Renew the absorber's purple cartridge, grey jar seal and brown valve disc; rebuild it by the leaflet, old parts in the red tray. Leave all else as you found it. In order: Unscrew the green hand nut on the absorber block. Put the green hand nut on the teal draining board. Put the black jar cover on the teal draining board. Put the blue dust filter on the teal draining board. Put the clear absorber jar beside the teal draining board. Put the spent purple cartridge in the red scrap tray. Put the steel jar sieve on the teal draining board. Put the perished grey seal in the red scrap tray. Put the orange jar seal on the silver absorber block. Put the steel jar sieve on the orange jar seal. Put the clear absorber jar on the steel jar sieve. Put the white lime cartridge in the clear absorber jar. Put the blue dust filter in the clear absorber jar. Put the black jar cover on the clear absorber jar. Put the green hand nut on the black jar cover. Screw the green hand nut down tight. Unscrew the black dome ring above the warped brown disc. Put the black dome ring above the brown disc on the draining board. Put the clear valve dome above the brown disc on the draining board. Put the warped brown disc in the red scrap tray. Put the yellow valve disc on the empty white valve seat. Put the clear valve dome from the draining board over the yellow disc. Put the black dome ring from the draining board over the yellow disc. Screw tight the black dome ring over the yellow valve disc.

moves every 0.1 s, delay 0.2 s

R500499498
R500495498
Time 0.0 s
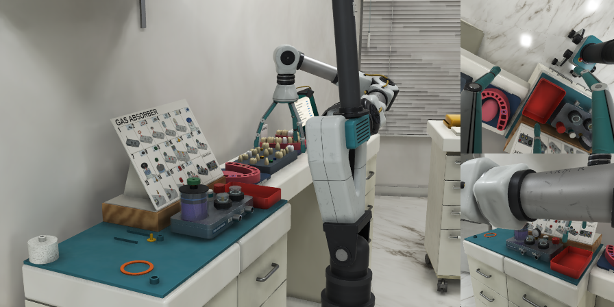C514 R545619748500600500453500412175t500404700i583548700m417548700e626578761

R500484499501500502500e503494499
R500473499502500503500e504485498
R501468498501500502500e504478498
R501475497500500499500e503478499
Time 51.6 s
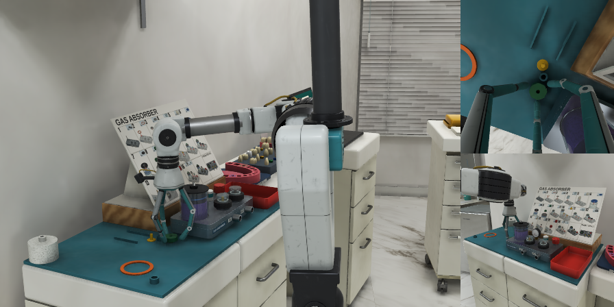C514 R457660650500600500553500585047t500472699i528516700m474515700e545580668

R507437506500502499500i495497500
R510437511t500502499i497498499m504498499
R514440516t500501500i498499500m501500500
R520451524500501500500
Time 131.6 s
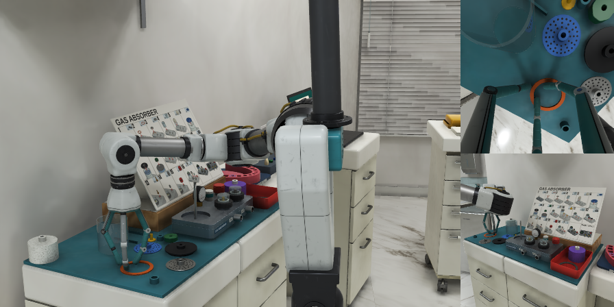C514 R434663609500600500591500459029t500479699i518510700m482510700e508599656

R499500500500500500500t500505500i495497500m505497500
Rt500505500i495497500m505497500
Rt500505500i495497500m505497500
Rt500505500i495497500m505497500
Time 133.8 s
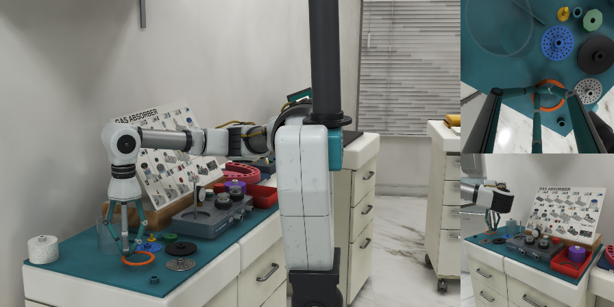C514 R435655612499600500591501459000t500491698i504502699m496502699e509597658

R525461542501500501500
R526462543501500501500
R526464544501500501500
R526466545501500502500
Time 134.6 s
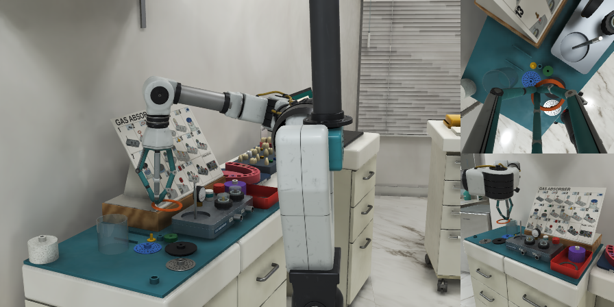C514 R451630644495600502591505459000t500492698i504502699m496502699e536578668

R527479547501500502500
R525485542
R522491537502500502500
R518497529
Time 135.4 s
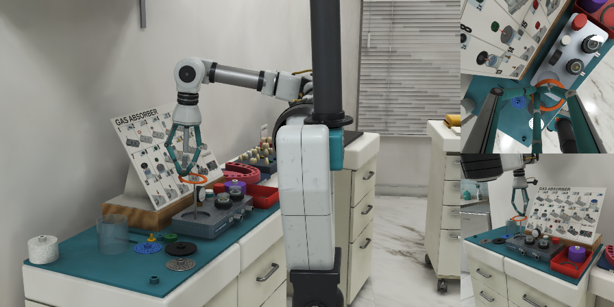C514 R466622673491599504591510460000t500492698i504502699m496502699e560563667

R501541499
R501545499
R501543498
R501535498
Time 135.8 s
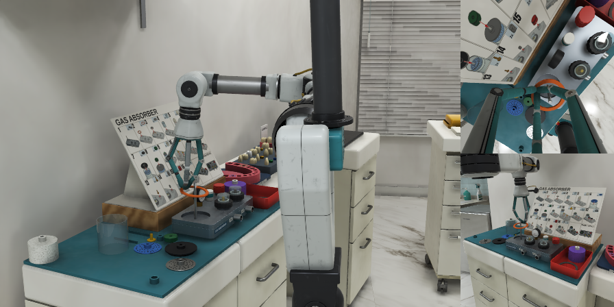C514 R467634674491599504591510460000t500492698i504502699m496502699e563562667

R501527498
R501516499
hold
hold
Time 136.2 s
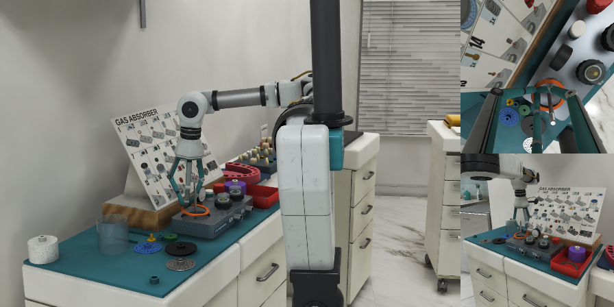C514 R467647674491599504591510460000t500492698i504502699m496502699e562563667

R501499498
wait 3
R501499498501500503500
R501500498503500505500
R503500498
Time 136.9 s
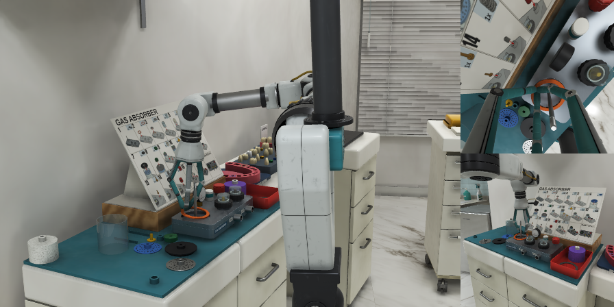C514 R467648674490599505591511460000t500492698i504502699m496502699e562563667

R504499498
R503500497
R502501495
R501501496499500499500
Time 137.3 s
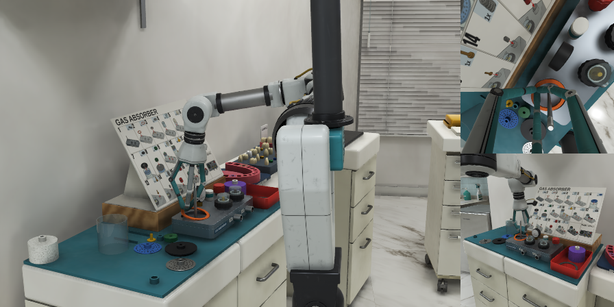C514 R467648674486599507590516460000t500492698i504502699m496502699e565560666

R501502498499500498500
R499504499497500494500
R499506500496500492500
R498504499497500493500
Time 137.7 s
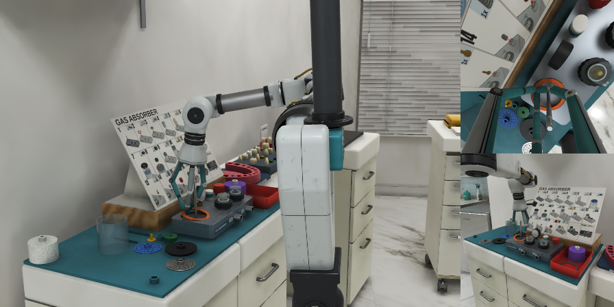C514 R467649673487599506590515460000t500491698i504501699m496501699e565560666

hold
hold
hold
R501499498
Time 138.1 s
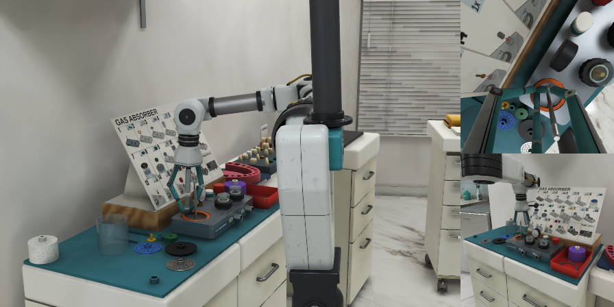C514 R467651673495600503591506460000t500491698i504501699m496501699e560565667

Ri483492492m516492492
R503499497t500506498i490496495m509496495
Rt500497501i503503499m497503499
R504498497t500491502i512509501m488508501
Rt500491501i512509501m488509501
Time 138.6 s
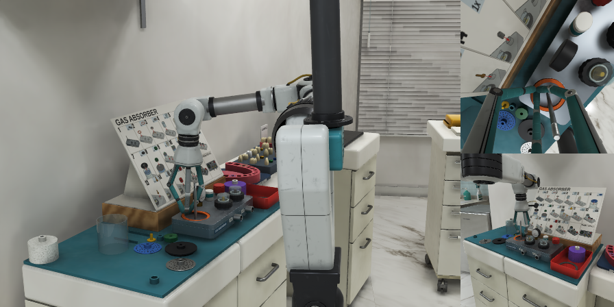C514 R467651673495600503591506460000t500490698i504500699m495500698e560565667

Rt500493501m491506501
Rt500498500
R500499499i501501500
hold
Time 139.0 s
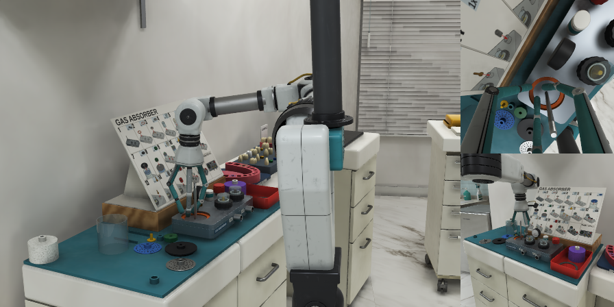C514 R468651673495600503591506460026t500480700i516509699m483509699e560564667

hold
R500494499499500499500t500497500i503502500m497502500
R500490500499500498500
R499487500498500497500
R499486499i501500500
R499486499498500498500
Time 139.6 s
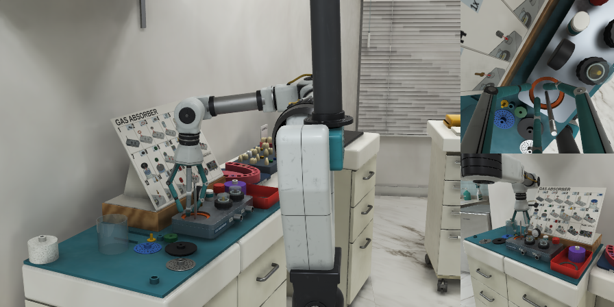C514 R468650673496600502591505459031t500478699i519511699m481511699e560565667

R500487500499500498500
R500491500499500498500
R500495499
hold
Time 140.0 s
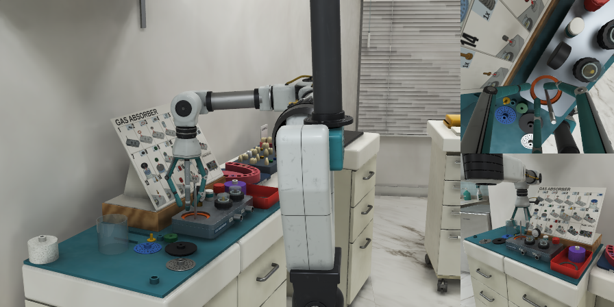C514 R468645673499600500591501459032t500477699i519511699m480511699e558566668

hold
hold
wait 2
R501485499
R501471499
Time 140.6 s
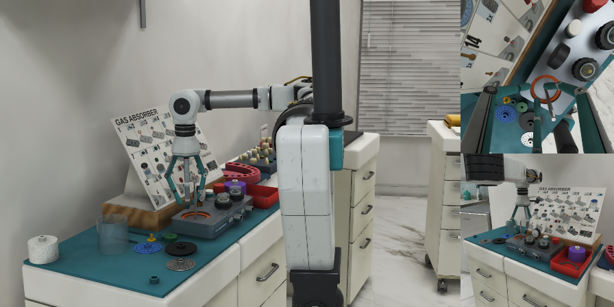C514 R468645673500600500591500459032t500477699i519511699m480511699e557567668

R501459499
R498458498
R487467493
R475479486t500501500i499500500m501499500
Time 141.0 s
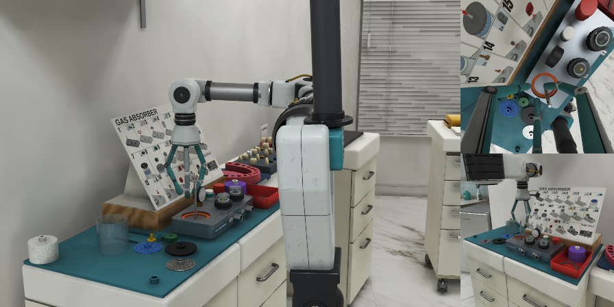C514 R468635673500600500591500459032t500477699i519511699m480511699e557566668

R468493472t500504499i495497499m505497499e464521503
R470503459t500501500i499500500m501499500e467518501
R481512447e476514500
R492519442m498501501e488509500
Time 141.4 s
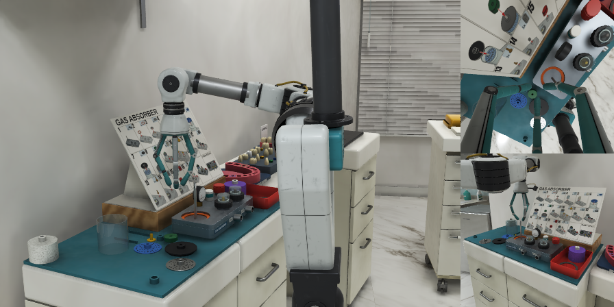C514 R459629667500600499591500459027t500480699i517510699m483510699e549571668

R501524440
R507526441
R512527442
R515528443
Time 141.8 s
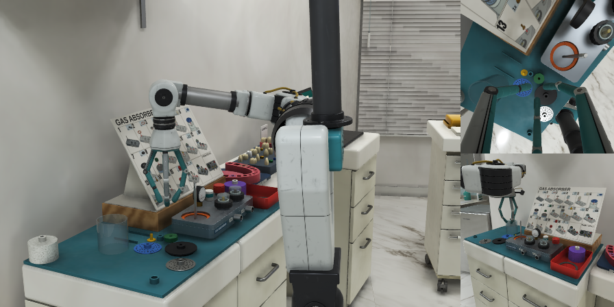C514 R456636647500600500591500459030t500479699i518511699m481510700e542576668

R516526445
R517525447
R517521453
R515517459
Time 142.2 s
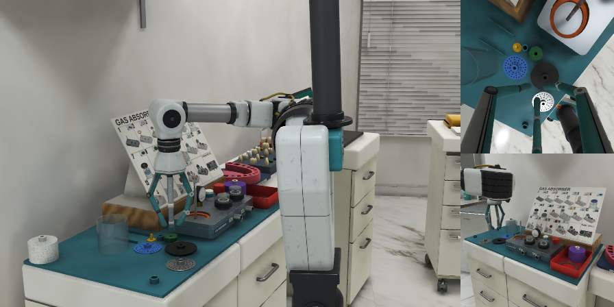C514 R461646627500600500591500459030t500479699i518511699m481511700e540579668

R512511468
R509507475
R505503485
hold
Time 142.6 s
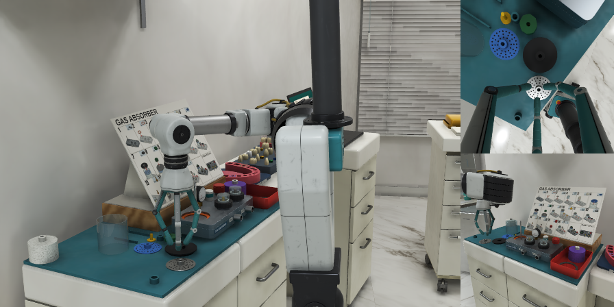C514 R467652613500600500591500459030t500479699i518511699m481511700e537583667

hold
hold
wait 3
R501506499
R502513499
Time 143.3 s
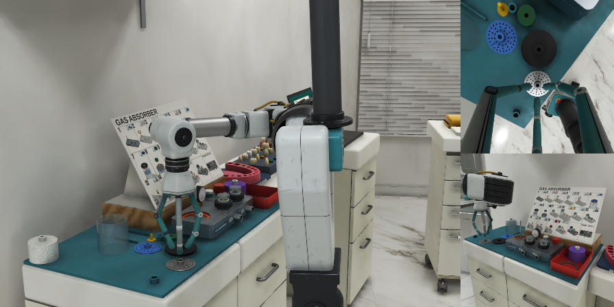C514 R467653611500600500591500459030t500479699i518511699m481511700e536584667

R502518499
R501518499t500503500i498498500m503499500
R500515499t500505500i496497500m505498500
R500511498m505498500
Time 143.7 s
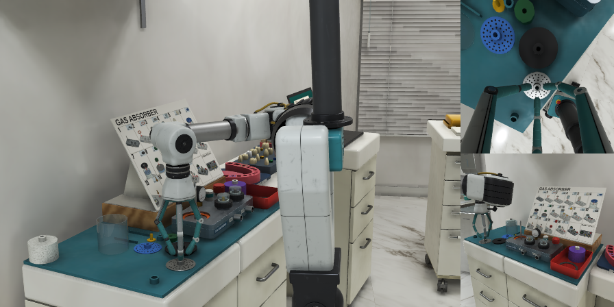C514 R468658611500600500591500459030t500479699i518511699m481510700e536585667

Rt500505500i496498500m505497500
R501502499t500505500i496498500m504497500
Rt500505500i496498500m504497500
Rt500501499i498499499m502499499
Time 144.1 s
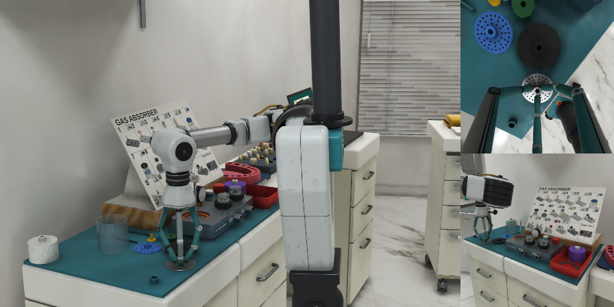C514 R468662611500600500591500459018t500485700i514508699m487508700e536586667

Rt500506497i493495497m509495496
Rt500511495i486492494m515492493
Rt500514495i483490493m518490493
hold
Ri483490493
Rt500512496m516491493
R500498499
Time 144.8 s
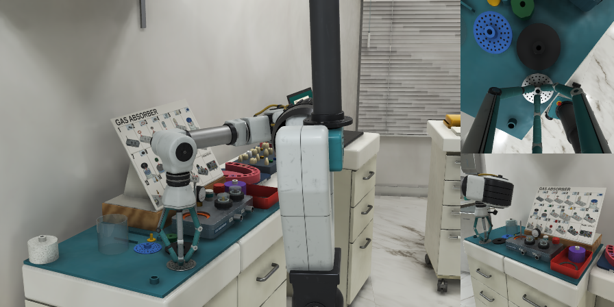C514 R468662611500600500591500459013t500487698i513507699m489506699e537586667

R500493498
R501486499
R501473502500503500500
R502461508501508500500
R503452518500511500500m517492493
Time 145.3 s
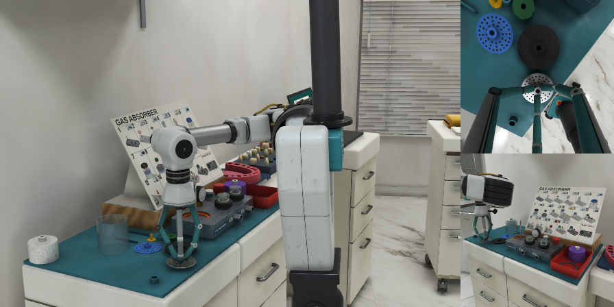C514 R468659611500600500591500459013t500487698i513507699m489506699e537586667

R504449529500512500500
R505450539500512500500
R506453545500512500500
R507458549500512499500
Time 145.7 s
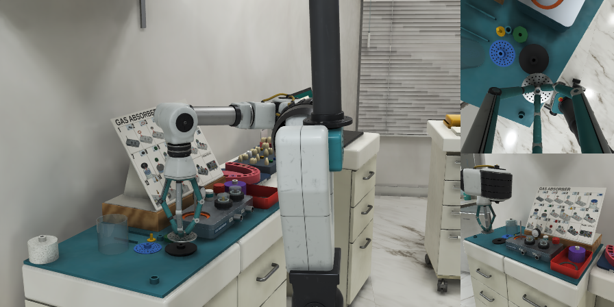C514 R468643619499600500585500448013t500487698i513507699m490506699e541579668

R507462552500512499500
R507466555501512500500
R507469557501512500500i482489492
R508474558501511500500
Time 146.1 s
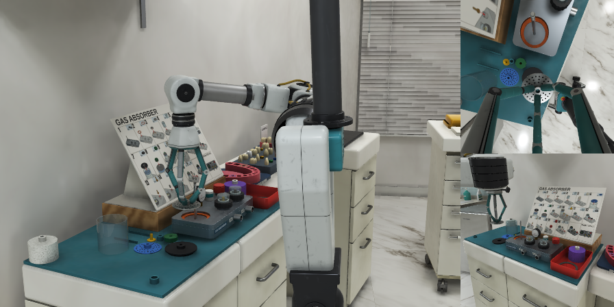C514 R470628637500600499576499435013t500487698i513507699m490506699e551570668

R508480557501511500500
R507488552501512500500
R507495544501512500500
R505504531501512500500
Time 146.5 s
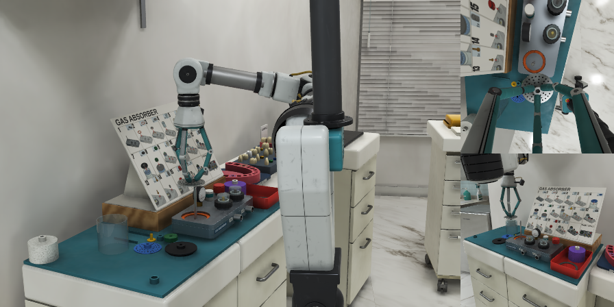C514 R473620659500600499566500425013t500487698i513507699m490506699e559564667

R503510519501511500500
R502509509501508500500
hold
hold
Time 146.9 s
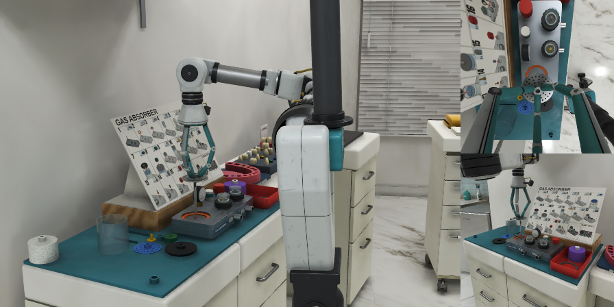C514 R474622670500600499555500416013t500487698i513507699m490506699e562562667

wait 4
R500499498
R500502498
R500504498
R500505498
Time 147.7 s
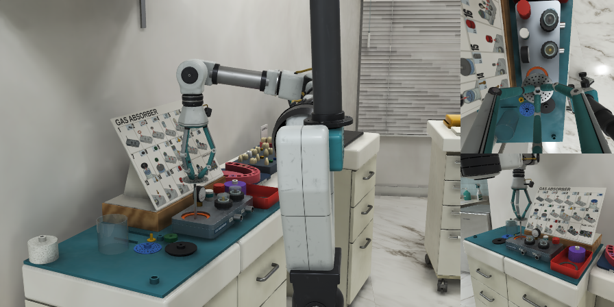C514 R474623671500600500553500415013t500487698i513507699m490506699e562562667

R500505498
R501505498
Rt500511497i481490492m517492493
hold
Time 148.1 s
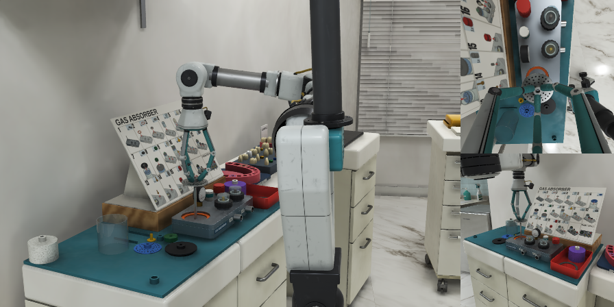C514 R474625670500600500553500415013t500487698i513507699m490506699e562562667

hold
hold
R500507498
R500516498
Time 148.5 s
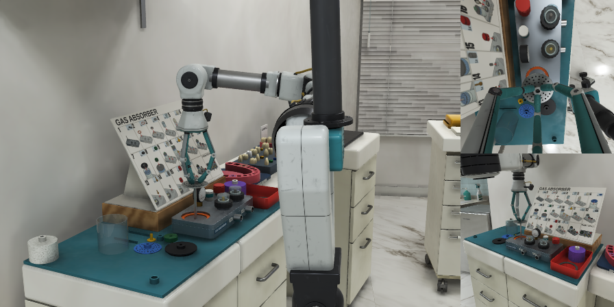C514 R474626670500600500553500415013t500487699i513507699m490506699e562562667

R501527498
R501534498
R501537498
R501537498
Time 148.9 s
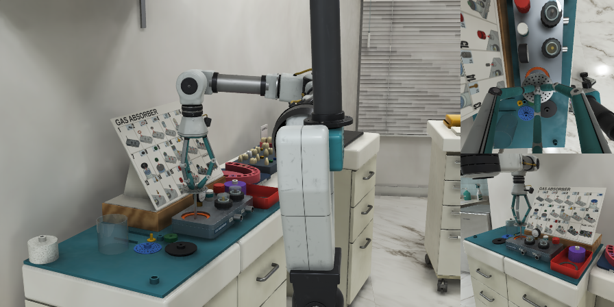C514 R474632670500600500553500415013t500487699i513507699m490506699e563562667

R501533498
R501527498
R501520498
R500513498
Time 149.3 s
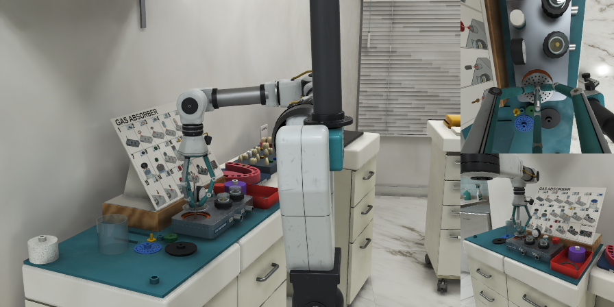C514 R474645670500600500553500415013t500487699i513507699m490506699e562563667

R500507498
Rt501512496m516493494
hold
hold
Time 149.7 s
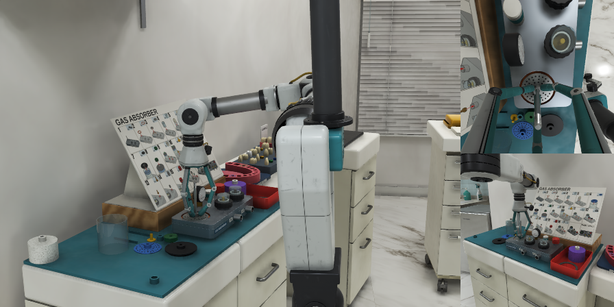C514 R474651670500600500553500415013t500487699i513507699m490506699e562563667

Rt500506498i490495496m508496497
Rt500500501i500500501m501500500
Rt500499500i501500500m499500500
R501499499t500499500i501501500m499501500
R501499499t500498499i501501499m498501500
Rt500498500i502502500m498502500
Rt500496500i503502500m497502500
Rt500497500i502501500m496502500
Ri501501500
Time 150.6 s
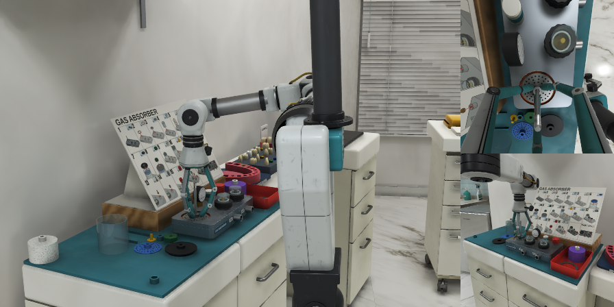C514 R474652670500600500553500415020t500483699i515508699m487508699e562563667

Rt500499500
Rm499501500
Rm499501500
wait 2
R501489499
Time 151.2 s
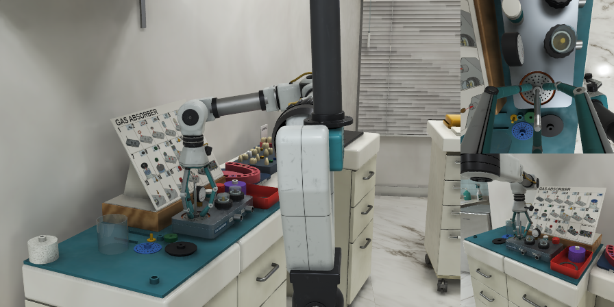C514 R474652670500600500553500415027t500480699i517510699m483510699e562563667

R501478499
R500466499
R500459498
R500455499
R501454499
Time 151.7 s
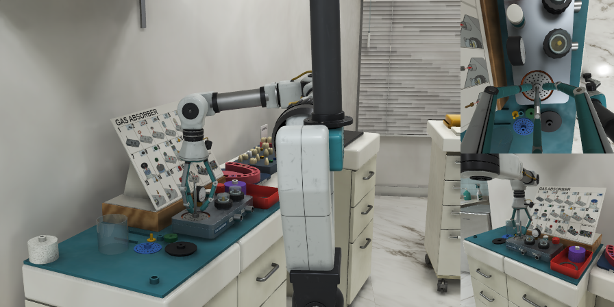C514 R474646670500600500553500415027t500480699i517510699m483510699e563562667

R501457499
R499462498
R492470494500498500500
R484478489500496500500t500496500i503502500m497501500
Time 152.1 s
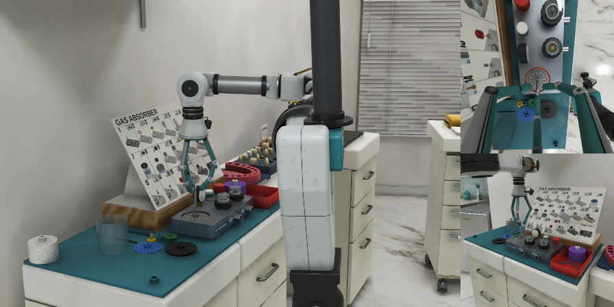C514 R474630670500600500553500415027t500480699i517510699m483510699e563561666

R472488482500495499500t500491500i508505500m492504500
R462495477500494499500t500486500i512507500m488507500e454528507
R453501473500494500500t500484500i515509500m486508500
R450504471500494500500t500483500i515509500m485509500
